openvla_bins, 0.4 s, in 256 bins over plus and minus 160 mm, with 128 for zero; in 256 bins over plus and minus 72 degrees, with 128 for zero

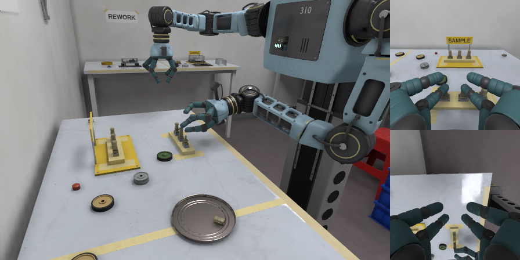R -129 -201 931, -4 92 39, 94 -10 33, 34, tips 19 -25 110, 19 25 110, -19 20 131, -19 -19 131. L -28 -26 710, -91 34 -25, -37 -37 85, 34, tips 19 25 110, 19 -25 109, -19 -19 131, -19 19 131. Base. Camera 343, 4 -92 -40

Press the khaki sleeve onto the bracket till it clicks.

128 128 128 128 128 128 77 128 128 128 128 128 128 128 128 128 128 128 128 129 137 132 128 128 128 77 128 128 128 128 128 128 128 128 128 128 129 128 128 128 128
